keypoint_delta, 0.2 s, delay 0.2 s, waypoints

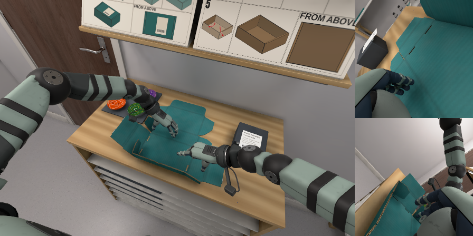R 58 534 278, -33 93 16, -83 -37 41, 60, tips 13 -11 103, 13 88 104, 5 37 63, -8 34 56. L -44 621 463, -1 100 1, -94 -1 34, 81, tips 13 11 103, 18 -89 104, 3 -89 105, -11 -90 102. Base. Camera 645, 2 75 66, 100 -2 0

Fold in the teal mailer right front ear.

R499499501500499500506505496t500500500i500501500m500500501r500500500 L498501502502501497502498499t500499500i500500500m500500500r500500500 B500500500
